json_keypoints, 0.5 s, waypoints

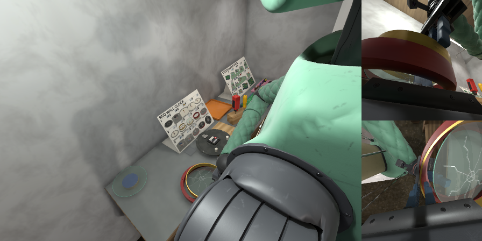R 323 -89 61, 6 3 -100, 99 11 6, 14. L 385 -90 41, 46 -13 88, -27 -96 0, 0. Base. Camera 68 314 888, 61 -52 -60, -72 -67 -16
{"right": {"points": [315.7, -93.0, 180.7, 305.9, -90.7, 59.9, 339.6, -86.9, 62.1]}, "left": {"points": [329.3, -74.3, -63.9, 381.9, -99.6, 41.4, 387.3, -80.3, 41.4]}, "base": [0.0, 0.0, 0.000]}

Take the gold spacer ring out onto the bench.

{"right": {"points": [315.6, -93.5, 201.0, 312.8, -90.4, 80.7, 332.6, -88.2, 81.9]}, "left": {"points": [329.0, -74.6, -63.4, 381.7, -99.9, 41.9, 387.0, -80.6, 41.9]}}
